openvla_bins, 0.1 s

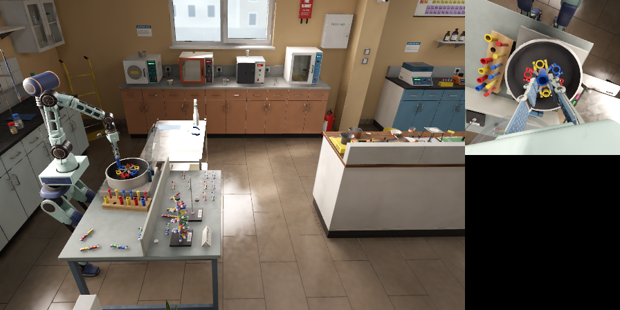R -840 -5 2093, 0 87 50, -59 -40 70, 28. Base. Camera 1351, 1 -86 -51

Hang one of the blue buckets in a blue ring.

126 126 140 128 128 128 39 128 128 128
